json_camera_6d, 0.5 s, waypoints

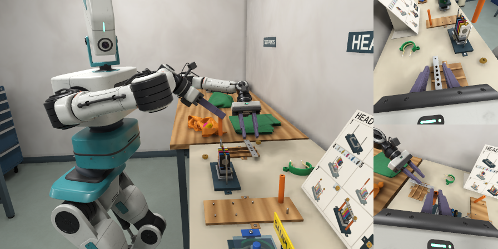R 129 -39 985, 80 51 32, 20 29 -94, 14. L 282 48 1145, 3 87 -49, -100 5 2, 44. Base. Camera 489, -6 -95 -30
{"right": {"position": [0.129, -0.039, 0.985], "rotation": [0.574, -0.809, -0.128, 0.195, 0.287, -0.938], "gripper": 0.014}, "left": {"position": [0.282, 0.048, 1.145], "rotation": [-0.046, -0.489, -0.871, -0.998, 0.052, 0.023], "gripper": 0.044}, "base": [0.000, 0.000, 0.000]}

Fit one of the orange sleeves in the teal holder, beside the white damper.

{"right": {"position": [0.133, 0.022, 1.004], "rotation": [0.574, -0.809, -0.127, 0.197, 0.287, -0.937], "gripper": 0.000}, "left": {"position": [0.282, 0.048, 1.145], "rotation": [-0.046, -0.490, -0.870, -0.998, 0.054, 0.022], "gripper": 0.044}, "base": [0.000, 0.000, 0.000]}
